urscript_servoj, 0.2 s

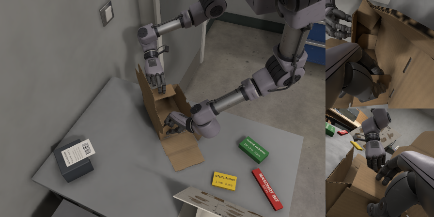R joints -6 9 81 73 -84 -104, 301 -137 88, 1 44 -90, 0 90 44, 48, tips 15 16 124, 24 80 125, 5 78 124, -11 40 66, -27 38 59. L joints -20 -11 82 62 -38 -146, 311 50 25, 66 -2 -75, -10 99 -12, 0, tips 12 -39 124, 21 -54 125, 5 -50 124, -12 -44 56, -28 -41 51. Torso joints 777. Base. Camera 424 706 1012, -9 -62 -78, -98 21 -5
servoj([-0.0967, 0.1591, 1.4119, 1.2739, -1.4719, -1.8106]) # right
rq_move(128) # right
set_thumb([0.015, 0.016, 0.124]) # right
set_index([0.024, 0.080, 0.125]) # right
set_middle([0.005, 0.078, 0.124]) # right
set_ring([-0.011, 0.040, 0.066]) # right
set_little([-0.027, 0.038, 0.059]) # right
servoj([-0.3553, -0.1970, 1.4343, 1.0758, -0.6701, -2.5554]) # left
rq_move(255) # left
set_thumb([0.012, -0.039, 0.124]) # left
set_index([0.021, -0.054, 0.125]) # left
set_middle([0.005, -0.050, 0.124]) # left
set_ring([-0.012, -0.044, 0.056]) # left
set_little([-0.028, -0.041, 0.051]) # left
set_torso([0.777])
set_base([0.000, 0.000, 0.0000])

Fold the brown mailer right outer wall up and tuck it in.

servoj([-0.1162, 0.0947, 1.4720, 1.0761, -1.4576, -1.7600]) # right
rq_move(139) # right
set_thumb([0.015, 0.022, 0.124]) # right
set_index([0.024, 0.078, 0.125]) # right
set_middle([0.005, 0.076, 0.125]) # right
set_ring([-0.011, 0.040, 0.065]) # right
set_little([-0.027, 0.038, 0.058]) # right
servoj([-0.3384, -0.1902, 1.4096, 1.0798, -0.6830, -2.5440]) # left
rq_move(254) # left
set_thumb([0.021, -0.076, 0.104]) # left
set_index([0.019, -0.032, 0.115]) # left
set_middle([0.005, -0.034, 0.114]) # left
set_ring([-0.012, -0.043, 0.056]) # left
set_little([-0.028, -0.041, 0.050]) # left
set_base([0.000, 0.000, 0.0003])
